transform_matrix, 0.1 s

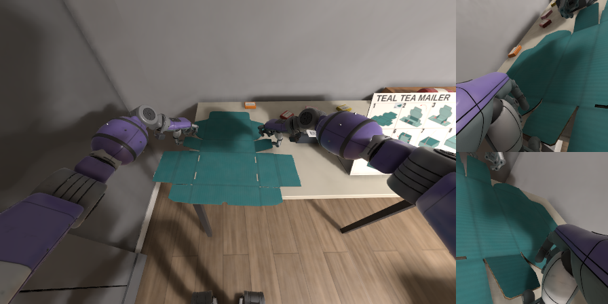R 648 -178 28, 9 8 -99, 72 69 12, 29, tips 16 16 107, 16 76 108, 6 44 74, -10 40 66. L 657 179 28, 9 -9 -99, -68 72 -12, 28, tips 15 -17 107, 16 -77 108, 6 -43 74, -10 -40 66. Base. Head 0 50. Camera 166 0 521, 64 0 -77, 0 -100 0
right matrix: -0.690 0.718 0.093 0.648 0.724 0.685 0.082 -0.178 -0.005 0.124 -0.992 0.028; gripper: 0.029; thumb: 0.016 0.016 0.107; index: 0.016 0.076 0.108; middle: 0.006 0.044 0.074; ring: -0.010 0.040 0.066
left matrix: -0.726 -0.682 0.087 0.657 -0.687 0.721 -0.085 0.179 -0.005 -0.122 -0.993 0.028; gripper: 0.028; thumb: 0.015 -0.017 0.107; index: 0.016 -0.077 0.108; middle: 0.006 -0.043 0.074; ring: -0.010 -0.040 0.066
base: 0.000 0.000 0.000
head: -0.001 0.872

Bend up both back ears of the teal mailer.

right matrix: -0.690 0.718 0.091 0.648 0.724 0.685 0.085 -0.167 -0.002 0.124 -0.992 0.043; gripper: 0.028; thumb: 0.017 0.017 0.106; ring: -0.011 0.040 0.066
left matrix: -0.725 -0.684 0.087 0.657 -0.689 0.719 -0.089 0.169 -0.002 -0.124 -0.992 0.043; gripper: 0.027; thumb: 0.017 -0.018 0.106; index: 0.016 -0.076 0.108; ring: -0.010 -0.041 0.066
